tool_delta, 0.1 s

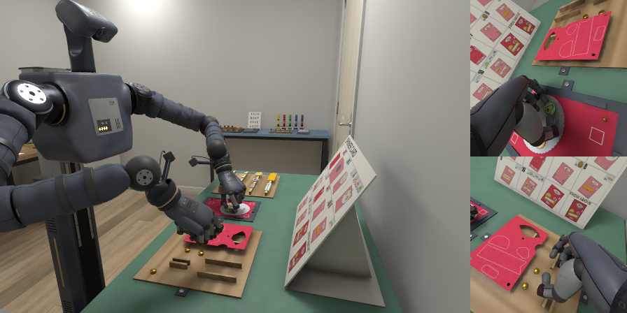R -94 353 603, -5 93 35, 99 9 -11, 17, tips 17 25 106, 17 70 107, 7 44 75, -10 40 66, -21 39 60. L -26 411 863, 0 100 0, -54 0 84, 12, tips 17 -28 106, 18 -66 107, 6 -45 63, -10 -43 56, -22 -42 51. Camera 412, 0 24 97, 100 2 0

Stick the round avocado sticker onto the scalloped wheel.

R500500500500500500501t500500500i500499500m500500500r500500500l500500500 L500500504500500500488t500494498i501506498m500500500r500501500l500500500
